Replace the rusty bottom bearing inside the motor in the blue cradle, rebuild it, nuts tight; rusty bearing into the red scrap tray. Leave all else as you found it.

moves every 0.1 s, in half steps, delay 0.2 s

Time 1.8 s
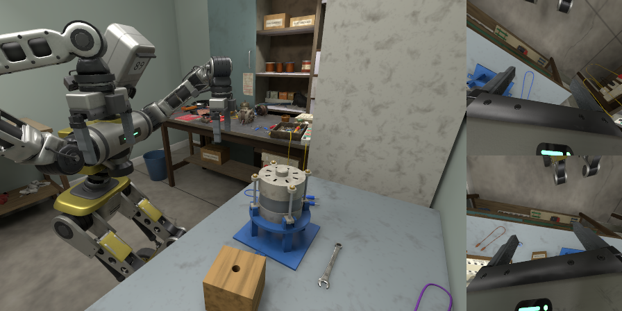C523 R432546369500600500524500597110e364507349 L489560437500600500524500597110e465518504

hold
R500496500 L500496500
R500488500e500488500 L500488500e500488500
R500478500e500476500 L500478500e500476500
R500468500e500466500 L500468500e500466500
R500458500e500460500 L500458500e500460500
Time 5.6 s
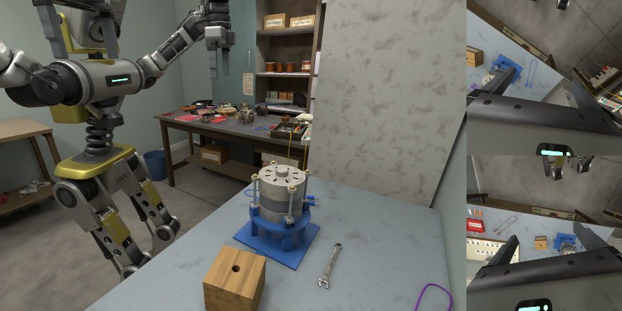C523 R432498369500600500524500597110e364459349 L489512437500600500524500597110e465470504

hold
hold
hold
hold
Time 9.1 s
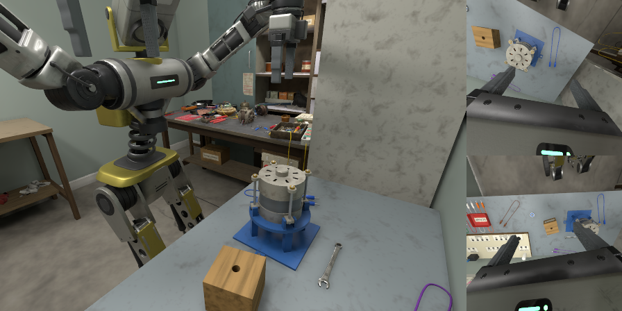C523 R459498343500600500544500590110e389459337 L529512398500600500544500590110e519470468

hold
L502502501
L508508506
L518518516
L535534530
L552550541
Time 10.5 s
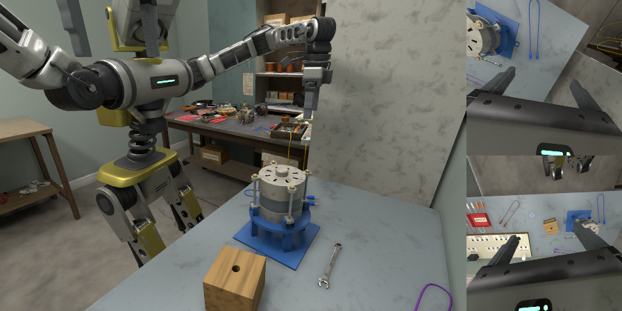C523 R459498343500600500544500590110e389459337 L558540421500600500544500590110e529485487

L511510509
hold
L500500500
hold
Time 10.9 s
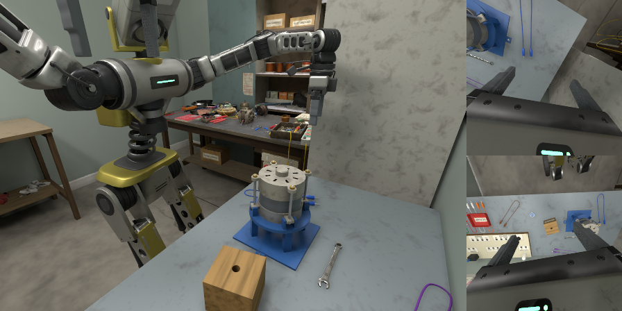C523 R459498343500600500544500590110e389459337 L562544425500600500544500590110e530489490

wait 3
R498500499500502500500
R497500497501508498500
R497502495503512497500
R495502493505516497500
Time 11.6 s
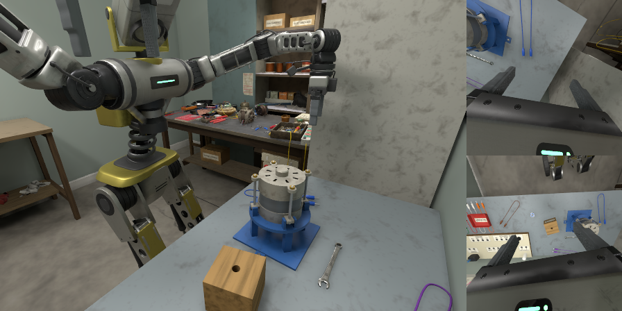C523 R459498343500600500545500589110e389459337 L562544425500600500544500590110e530489490

R492502491505522497500
R492502488507526495500e483518489
R492504488510530495500e483524483
R490506487511536496500e480524486
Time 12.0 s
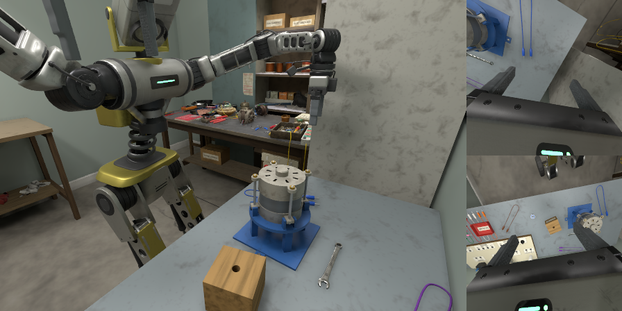C523 R457498341503600503557495582110e386461336 L562544425500600500544500590110e530489490

R489508485511540496500e479526487
R488510487514542496500e476530485
R489512485517544496500e476534485
R490512487518548497500e477536483
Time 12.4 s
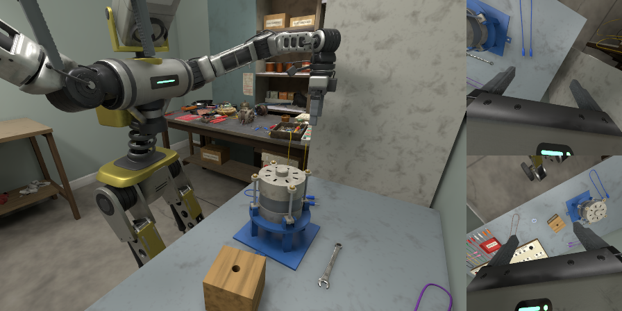C523 R455500338509599511577487562110e382466333 L562544425500600500544500590110e530489490

R492514488521550500500e479540482
R492518488523552501500e480544480
R495520490527554502500e483548480
R497522495529554503500e487550478
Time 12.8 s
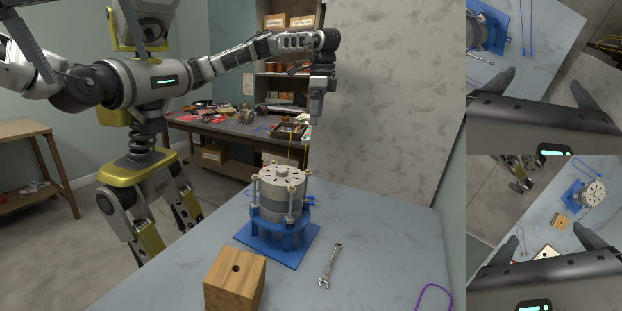C523 R453502336515597520592479532110e377474329 L562544425500600500544500590110e530489490

R500522497530554508500e491554477
R503524500532554512500e497556476
R509526502535554514500e501556477
R512524508537552516500e507556477
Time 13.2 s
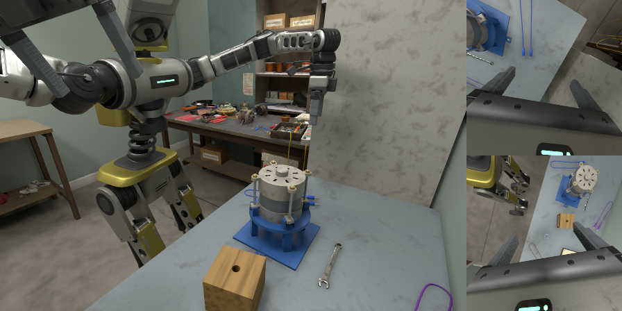C523 R452507334523592532597480488110e374486324 L562544425500600500544500590110e530488490

R514524512536550520500e511554478
R517524514537548524500e519554477
R523524517538546527500e525554477
R526524519535544530500e532554475
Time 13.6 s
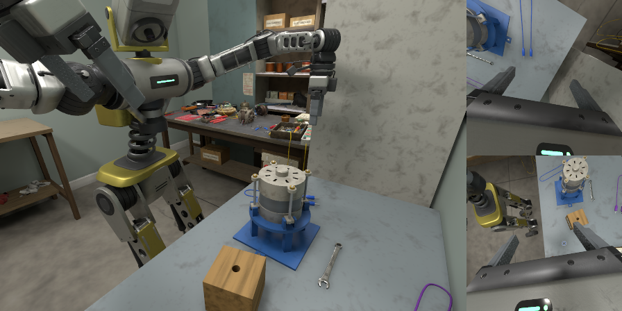C523 R455513336528583548583504444110e375498319 L562544425500600500544500590110e530488490

R527522521532542533500
R532520522529540537500e544548479
R534520521524538539500e552542479 Le498496499
R537520524520538541500e555532481
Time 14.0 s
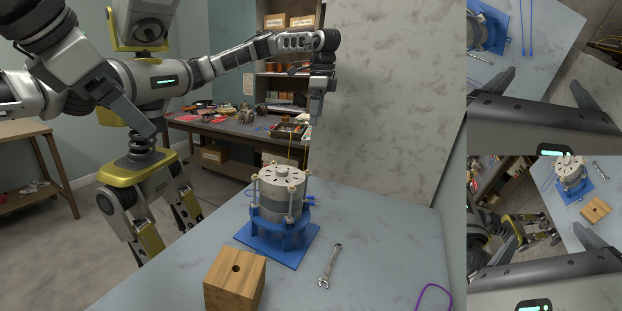C523 R461518340527576560556538426110e382509315 L562544425500600500544500590110e530489490

R539516528515538544500e562526482
R539514531511536543500e560514485
R539512531506534542500e560506488
R538508532503534542500e563500491
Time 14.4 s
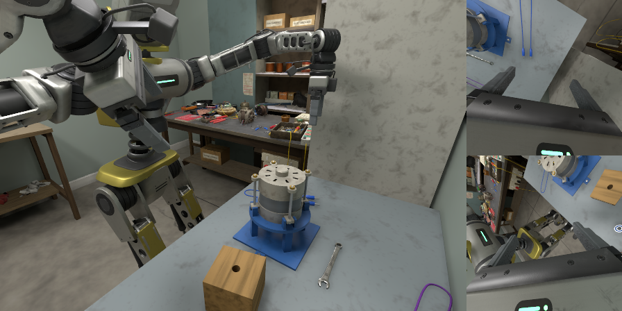C523 R469522346520575563519560423110e394517310 L562544425500600500544500590110e530488490

R537506534498534543500e566492493
R535506535492534540500e566484496
R533506536489534538500e564478499
R530504533487534534500e557474501
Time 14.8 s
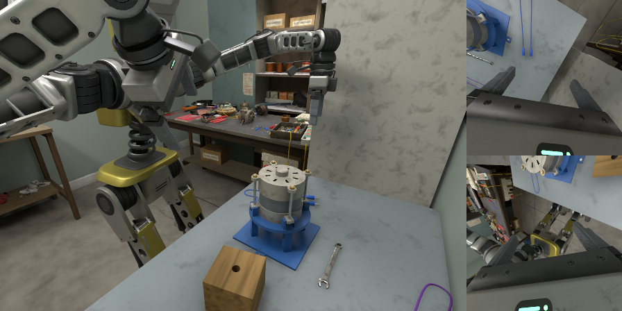C523 R477524352512579560483562423110e408517308 L562544425500600500544500590110e530488490

R527504531484534531500e553468506 Le500498500
R525504526479536527500e550462509
R523502522476536525500e546462511
R520500520476536522500e542460512
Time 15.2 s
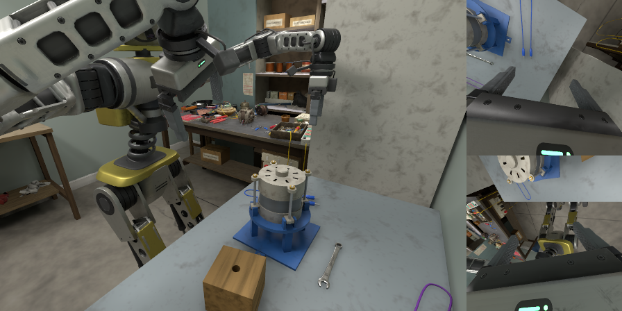C523 R484525361504588547446542427110e422511309 L562544425500600500544500590110e530488490

R518500516477536517500e535456514
R517500511477534515500e530458515
R515500507477534512500e528462516
R513500503477532509500e524466515
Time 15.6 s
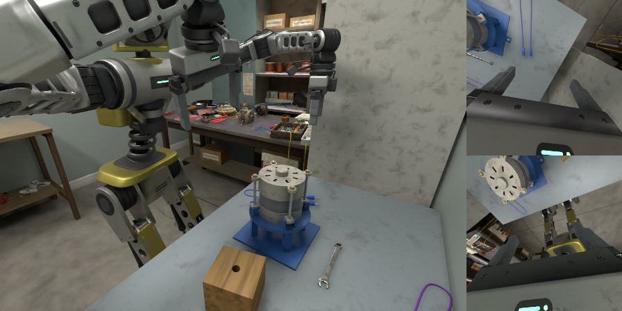C523 R488525364500595530423519440110e431502312 L562544425500600500544500590110e530488490

R512498502478528505500e518464516
R510498501482526503500e515466516
R508498499483524501500e510470513
R508496499486520501500
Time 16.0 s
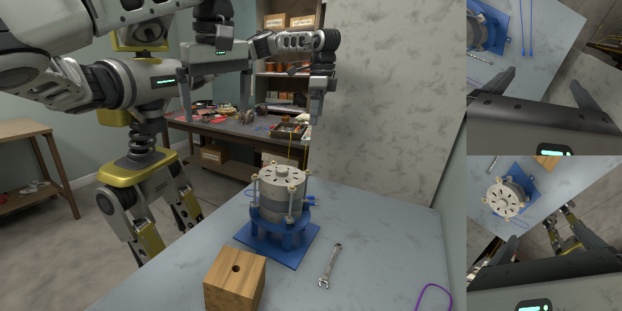C523 R491525365499599513410505457110e437494315 L562544425500600500544500590110e530488490

R507496498487518500500
R504498498489514501500
R503498497492510501500e503484508
hold
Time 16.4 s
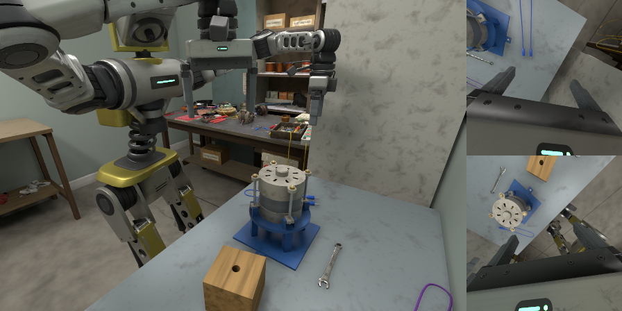C523 R493525365500600503404501471110e439489318 L562544425500600500544500590110e530488490

hold
R509504508500502500488
R520512520500504500460
R540522537500508500464
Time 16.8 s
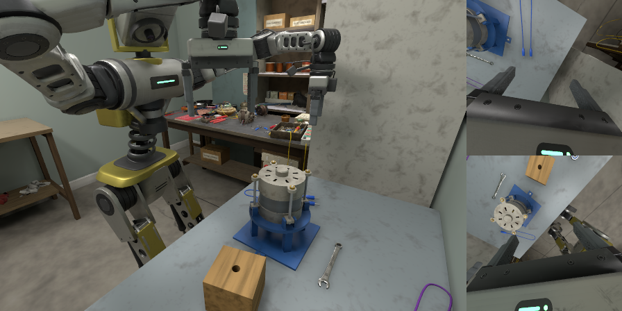C523 R493524365500600500403500475109e440487319 L562544425500600500544500590110e530488490

R557530551500512500460
R572540564500514500460
R578544572500514500487
R573540568501514498500
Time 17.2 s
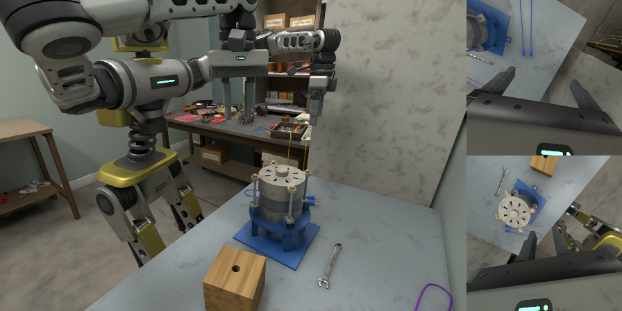C523 R503530374500600500402499482022e449486324 L562544425500600500544500590110e530488490

R561534558501512498500
R544524540500508497500
R526514525500506497500
R512506510
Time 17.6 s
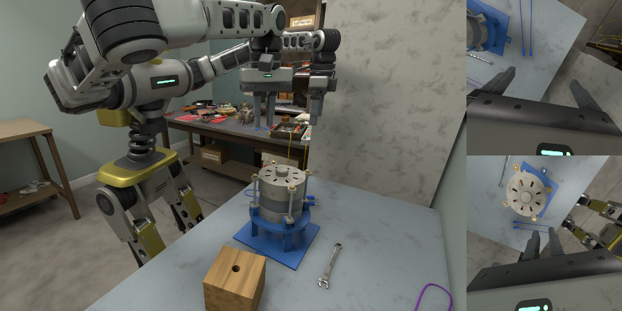C523 R518538387499600500400499491019e465488337 L562544425500600500544500590110e530488490

R504502501500500500500
hold
hold
R501510498500504500500
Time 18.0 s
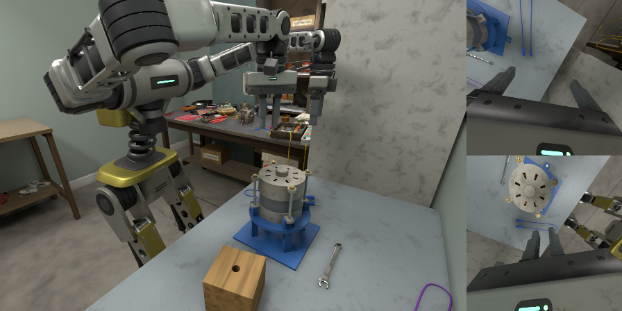C523 R520539389500600500400500493019e468489340 L562544425500600500544500590110e530488490

R507526495500508500500
R513548490500512500500
R517566486500518500500
R514576486500520500500
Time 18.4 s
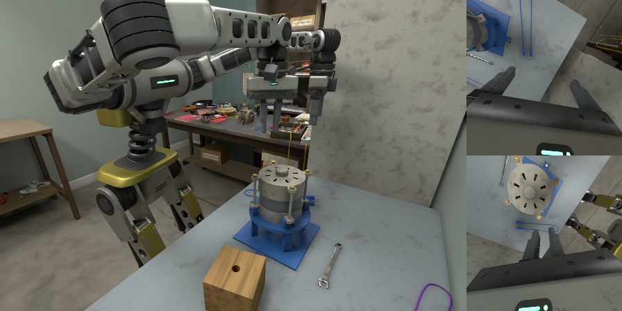C523 R521543389500600500400500497019e468490340 L562544425500600500544500590110e530488490

R511576491500520500500
R505558497
R501534498501504498500
R498514499
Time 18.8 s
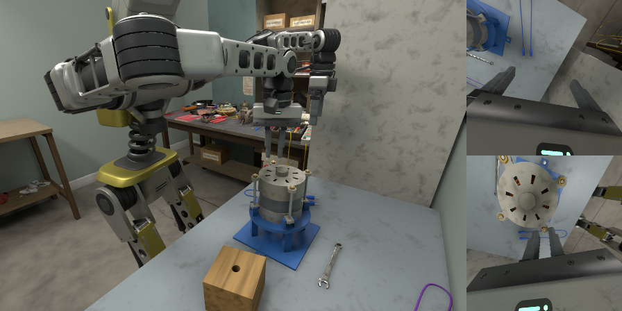C523 R524559386500600500401500511019e470498339 L562544425500600500544500590110e530488490

R500504500
hold
hold
R500500500500500500481
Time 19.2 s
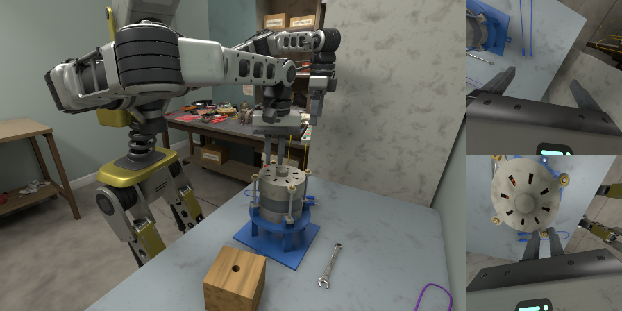C523 R524562386500600500401500512019e470500339 L562544425500600500544500590110e530488490

hold
hold
hold
R500500500500492500500
R500500500500454500500
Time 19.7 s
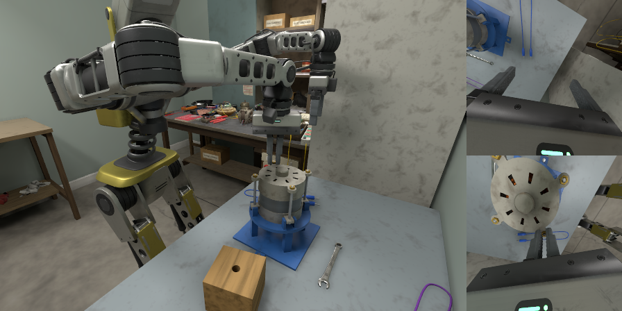C523 R524562386500600500401500512009e470500339 L562544425500600500544500590110e530488490

R500500500500414500500
R500500500500394500500
R500500500500390500500
R500500500500390500500e500500500
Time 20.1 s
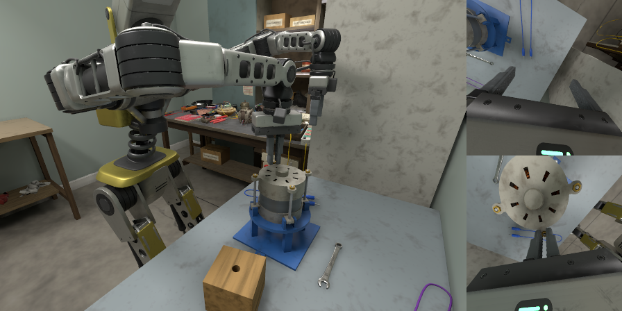C523 R524562386500600500402500478009e470501339 L562544425500600500544500590110e530488490

R500500500500392500500
R500500500500392500500
R498500499500390500500
R498500499500390500500
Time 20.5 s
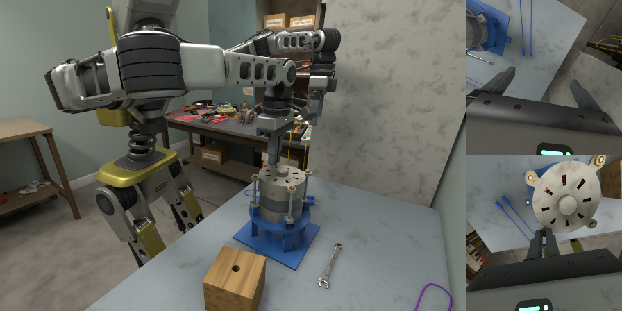C523 R524562386500600500450500414009e471502339 L562544425500600500544500590110e530488490

R498500499500390500500
R498500499500390500500
R498500499500390500500
R500500497500392500500
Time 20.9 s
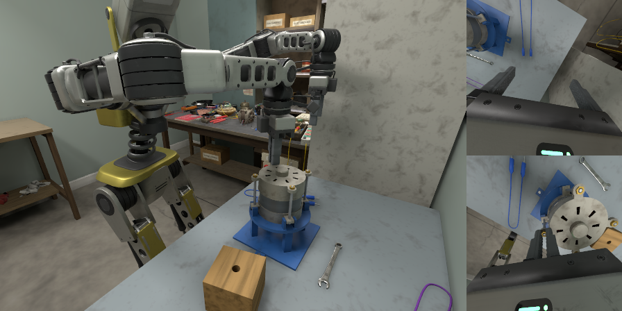C523 R524562386500600500530500405009e471504338 L562544425500600500544500590110e530488490

R500500497500392500500
R500500497500390500500
R500500497500390500500
R500500497500390500500
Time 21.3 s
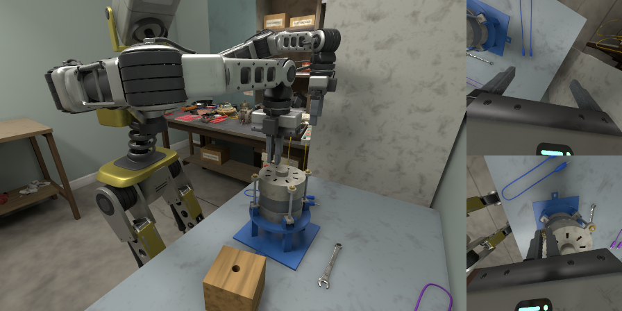C523 R524562387500600500590500457009e471506338 L562544425500600500544500590110e530488490

R500500497500390500500
R500500497500392500500
R500500497500392500500
R501500498500390500500e498498499
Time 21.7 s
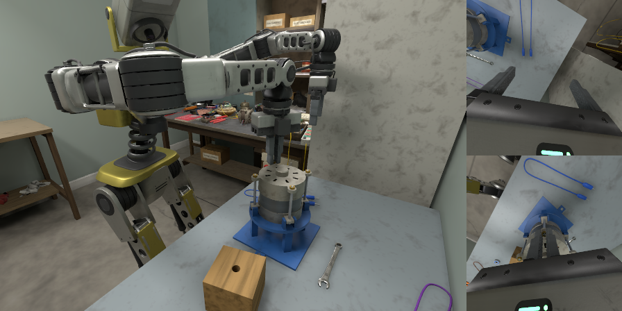C523 R524562387500600500593500538009e471507338 L562544425500600500544500590110e530488490

R501500498500390500500
R501500498500392500500
R501500498500392500500
R501500498500390500500
